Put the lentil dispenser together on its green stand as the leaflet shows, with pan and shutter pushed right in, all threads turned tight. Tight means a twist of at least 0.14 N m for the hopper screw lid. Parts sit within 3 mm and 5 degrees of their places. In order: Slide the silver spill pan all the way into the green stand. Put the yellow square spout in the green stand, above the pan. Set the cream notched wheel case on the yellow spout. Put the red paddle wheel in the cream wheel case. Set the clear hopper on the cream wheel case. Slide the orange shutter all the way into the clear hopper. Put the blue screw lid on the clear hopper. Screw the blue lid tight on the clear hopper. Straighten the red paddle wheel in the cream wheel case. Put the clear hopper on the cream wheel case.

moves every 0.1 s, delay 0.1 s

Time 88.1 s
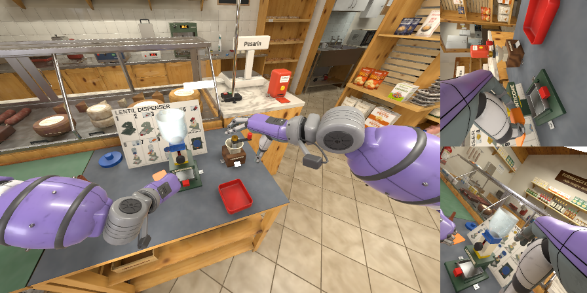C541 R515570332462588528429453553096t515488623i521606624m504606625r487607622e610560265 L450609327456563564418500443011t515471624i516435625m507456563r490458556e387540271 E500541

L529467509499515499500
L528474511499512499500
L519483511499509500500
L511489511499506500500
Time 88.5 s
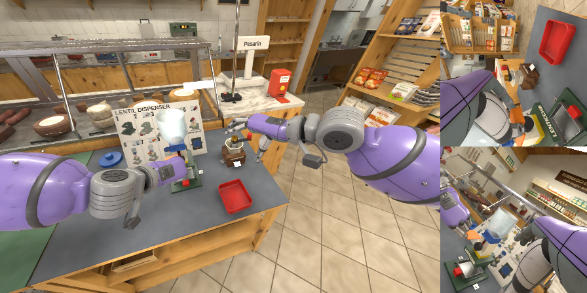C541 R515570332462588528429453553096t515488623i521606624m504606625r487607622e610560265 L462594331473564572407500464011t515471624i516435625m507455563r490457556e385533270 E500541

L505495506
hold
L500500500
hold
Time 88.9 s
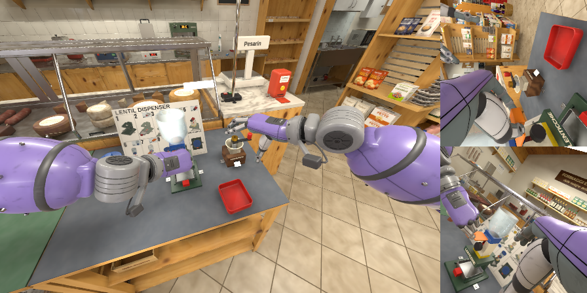C541 R515570332462588528429453553096t515488623i521606624m504606625r487607622e610560265 L465591334476565573405500469011t515471624i516435625m507455563r490457556e387530272 E500541

L499500501
L498500504500501499500
L496500507499501498500
L496501507499501499500
L498503506
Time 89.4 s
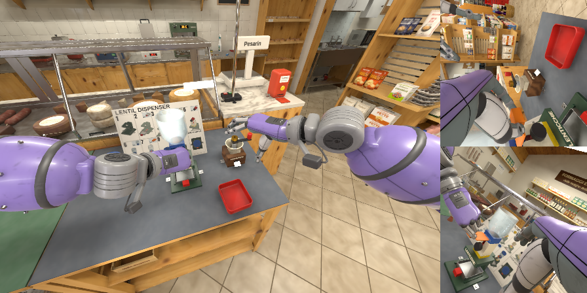C541 R515570332462588528429453553096t515488623i521606624m504606625r487607622e610560265 L464591336478566572405501470011t515471624i516435625m507455563r490457556e386530271 E500541

L499503506
L498502507
L497501507501500500500
L498500507
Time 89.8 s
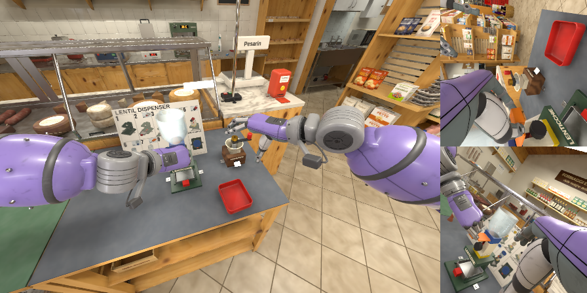C541 R515570332462588528429453553096t515488623i521606624m504606625r487607622e610560265 L463592338478566572404501471011t515471624i516435625m507455563r490457556e387530272 E500541

L499500505
hold
L500500500
hold
L499500501
L497500509501500501500
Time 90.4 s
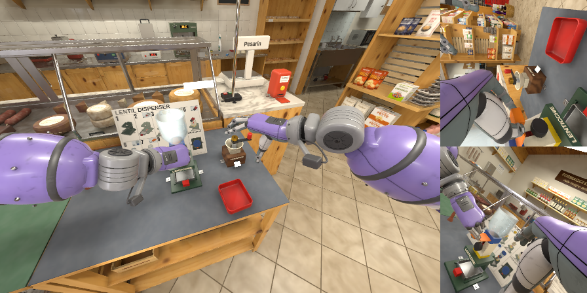C541 R515570332462588528429453553096t515488623i521606624m504606625r487607622e610560265 L463592340478565573404501471011t515471624i516435625m507455563r490457556e387530272 E500541

L495500517
L494501520501500500500e504497505
L494501519502500500500e504497505
L495500515
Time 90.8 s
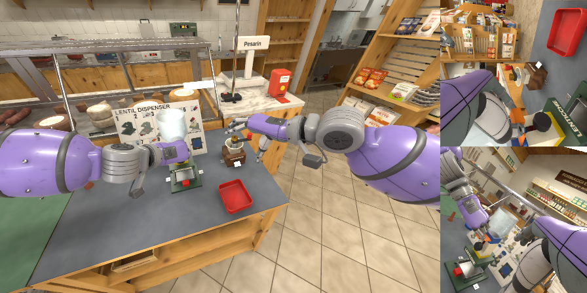C541 R515570332462588528429453553096t515488623i521606624m504606625r487607622e610560265 L461592346478564574404501471011t515471624i516435625m507455563r490457556e388529273 E500541

L497500510t504470488
L498500505
hold
hold
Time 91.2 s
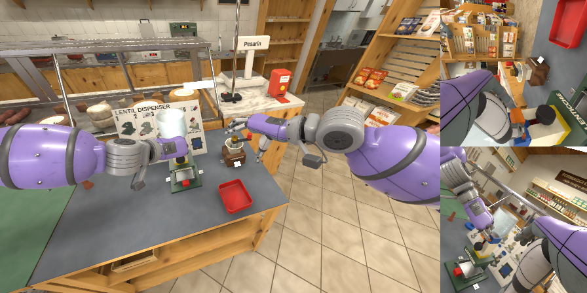C541 R515570332462588528429453553096t515488623i521606624m504606625r487607622e610560265 L460592351478563574404501471011t516471624i516435625m507455563r490457556e389529274 E500541

L500500500
Lt503477492i503523492
Lt501492498i501508498
Lt500501500i500499500
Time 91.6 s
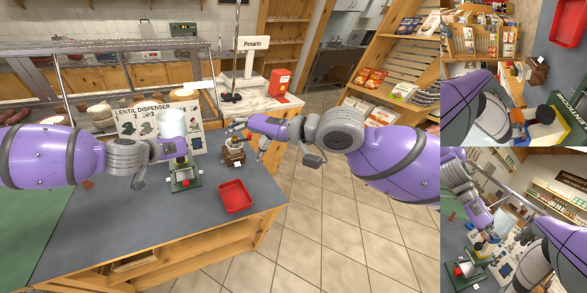C541 R515570332462588528429453553096t515488623i521606624m504606625r487607622e610560265 L460592351478563574404501471011t516471624i515434625m507455563r490457556e389529274 E500541

Lt500501500i501499500
Lt500502500i500499500
Lt500502500i500498500
Lt500506500i500495500m500500502r500501502
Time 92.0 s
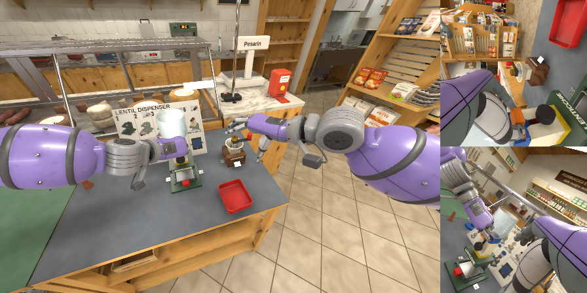C541 R515570332462588528429453553096t515488623i521606624m504606625r487607622e610560265 L459592351478563574404501471015t515474624i515432626m507455563r490457556e389529274 E500541

Lt500506500i500494500m500501506r500501505
Lt500504500i500497500r500501505
Lm500500506r500501505
L500500498m500500506r500501505
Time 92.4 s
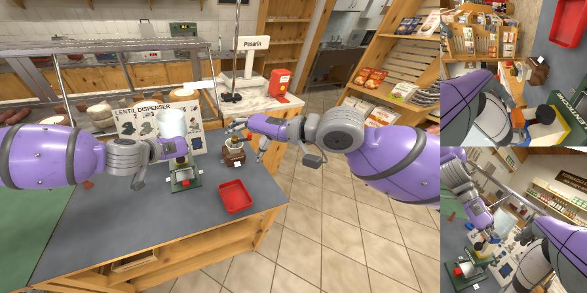C541 R515570332462588528429453553096t515488623i521606624m504606625r487607622e610560265 L459592351478563574404501471023t515479624i515427626m507456568r490458560e389529274 E500541

L504498488r500501504
L507492478r500501504
L506474480r500501502
L504456488m500500501
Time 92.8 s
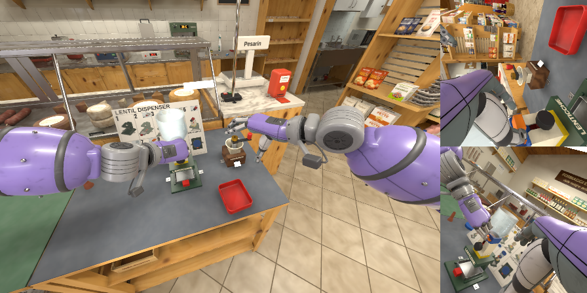C541 R515570332462588528429453553096t515488623i521606624m504606625r487607622e610560265 L461590345478563574404501471023t515479624i515427626m507456573r490459565e388529273 E500541

L502445494e497465488
L501445498e501463489
L500448500
L500455501
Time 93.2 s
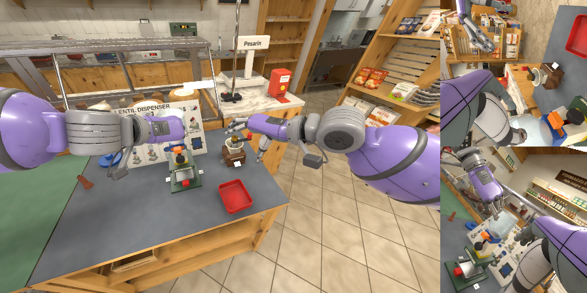C541 R515570331462588528429453553096t515488623i521606624m504606625r487607622e610560265 L462566342478563575404501471023t515479624i515427626m507457574r490460566e386516267 E500541

L500467501e499490493
L500479500
L500489500
hold
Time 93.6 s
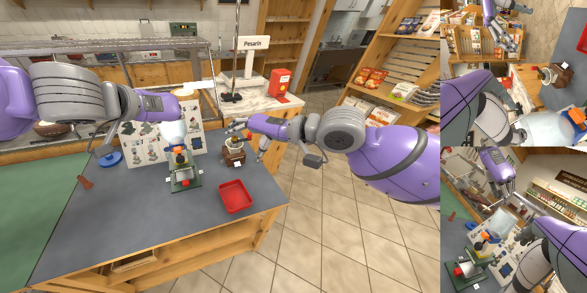C541 R515570331462588528429453553096t515488623i521606624m504606625r487607622e610560265 L462553342478563575404501471023t515479624i515427626m507457574r490460566e386509264 E500541

hold
hold
B500501498
B498506494
B496512488
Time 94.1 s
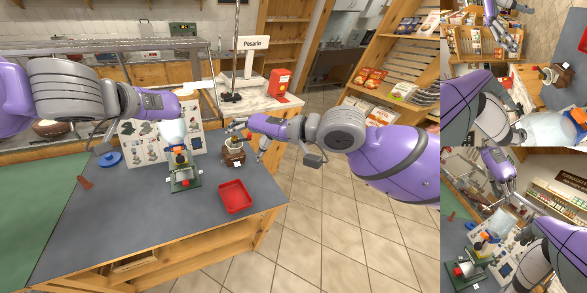C541 R515570331462588528429453553096t515488623i521606624m504606625r487607622e610560265 L462553342478563574404501471023t515479624i515427626m507457574r490460566e386509263 E500541

B494518481
L497500499 B492523476
B491528471
B490532467
